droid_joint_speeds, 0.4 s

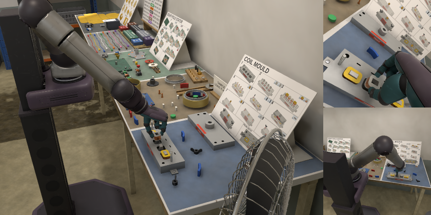R joints 103 52 46 110 6 17 -80, 331 -351 66, 1 0 -100, 100 0 1, 12, tips 15 28 124, 15 64 125, 7 45 62, -10 42 56, -22 42 51. Torso joints 695. Base. Camera 46 -1335 706, 26 85 -46, 95 -32 -4

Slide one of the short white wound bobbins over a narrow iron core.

[-0.02, 0.07, -0.03, -0.02, -0.02, -0.04, -0.02, 1.00, 0.000, 0.000, 0.000, 0.000, 0.000, 0.000, 0.000, 0.000, 0.000, 0.000, 0.000, 0.000, 0.000, 0.000, 0.000, 0.000, 0.000, 0.000, 0.000]
